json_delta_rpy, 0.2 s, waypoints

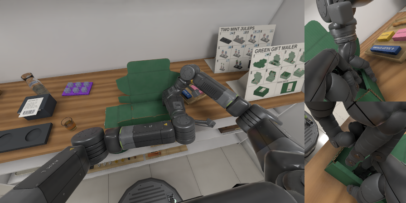R 478 -212 832, 1 -19 -98, -4 98 -19, 4, tips 16 34 123, 21 53 125, 4 52 124, -12 52 121, -28 51 110. L 427 -206 897, 46 -8 -88, -87 16 -47, 0, tips 21 -44 80, 18 -48 125, 6 -44 75, -10 -40 66, -22 -39 60. Base. Head -12 48. Camera 86 -19 1384, 63 -14 -77, -21 -98 1

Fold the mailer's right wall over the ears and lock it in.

{"right": {"position": {"x": -1.1, "y": -4.8, "z": -2.3}, "rotation": {"roll": -0.1, "pitch": 0.0, "yaw": -0.4}, "grip": 0.00, "thumb": {"thumb_x": 3.4, "thumb_y": 33.4, "thumb_z": -17.3}, "index": {"index_x": -1.8, "index_y": -20.6, "index_z": -9.7}, "middle": {"middle_x": 1.2, "middle_y": -10.6, "middle_z": -5.5}, "ring": {"ring_x": 0.3, "ring_y": -2.4, "ring_z": -1.1}, "little": {"little_x": 0.1, "little_y": 0.0, "little_z": 0.0}}, "left": {"position": {"x": -0.7, "y": -3.1, "z": -0.2}, "rotation": {"roll": -0.2, "pitch": 0.1, "yaw": -0.6}, "thumb": {"thumb_x": 0.1, "thumb_y": 0.6, "thumb_z": 0.7}, "index": {"index_x": 0.0, "index_y": -0.1, "index_z": 0.3}, "middle": {"middle_x": 0.0, "middle_y": 0.0, "middle_z": -0.1}, "ring": {"ring_x": 0.0, "ring_y": 0.0, "ring_z": -0.1}, "little": {"little_x": 0.3, "little_y": 0.3, "little_z": -0.2}}, "base": {"forward": 0.1, "left": 0.0, "turn_left": 0.0}}
